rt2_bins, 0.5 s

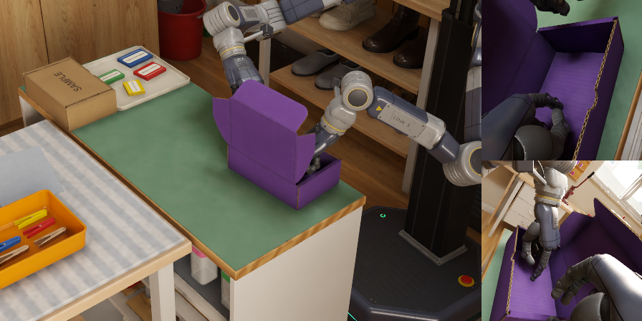R 558 -60 948, 6 29 -96, 21 93 30, 20, tips 15 29 124, 24 64 125, 7 65 125, -10 40 66, -22 39 59. L 512 107 864, -15 9 -98, -85 49 18, 0, tips 33 -78 94, 29 -110 121, 5 -41 63, -10 -38 59, -22 -37 55. Base. Camera 1479 1178 1954, -47 -65 -59, -82 57 1

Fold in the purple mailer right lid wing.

0 181 65 132 159 120 130 200 128 128 128 128 128 128 128 128 128 128 128 128 128 128 128 123 131 114 128 128 128 255 128 128 128 128 128 128 128 128 128 128 128 128 128 128 128 128 128 128
